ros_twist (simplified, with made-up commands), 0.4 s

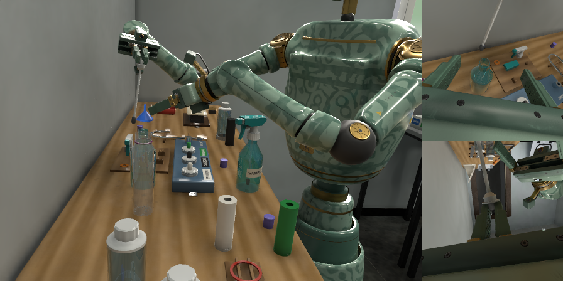R 625 -183 357, 22 94 -25, -97 19 -16, 9. L 582 -111 242, 46 -75 -47, -85 -52 1, 99. Base. Camera 915 664 427, -50 -81 -31, -86 50 7

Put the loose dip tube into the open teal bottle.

right_twist: {linear: {x: 0.008, y: 0.035, z: 0.003}, angular: {x: -0.09, y: 0.33, z: -0.17}}
right_gripper: {position: 0.007}
left_twist: {linear: {x: 0.000, y: 0.000, z: 0.000}, angular: {x: 0.00, y: 0.00, z: 0.00}}
left_gripper: {position: 0.099}
cmd_vel: {linear: {x: 0.000, y: 0.000}, angular: {z: 0.000}}
